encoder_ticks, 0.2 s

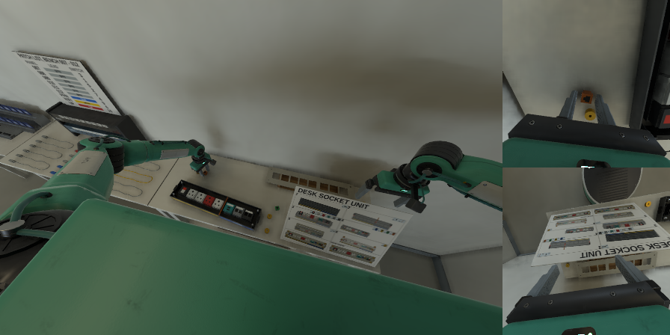R joints 86 70 -100 125 -99 80 -125, 449 -332 343, -1 0 -100, 0 100 0, 110. L joints 56 45 -97 65 80 -51 94, 587 417 26, 0 -1 -100, -93 36 0, 36. Torso joints 877. Base. Head 14 55. Camera 125 17 857, 55 14 -82, 24 -97 0
3024,2847,915,3466,923,2956,629,110,2686,2562,939,2783,2958,1463,3112,36,877,0,0,2048,2208,2675

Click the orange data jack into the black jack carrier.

3024,2847,915,3466,923,2956,629,110,2686,2561,939,2782,2959,1462,3111,0,877,0,0,2048,2208,2675
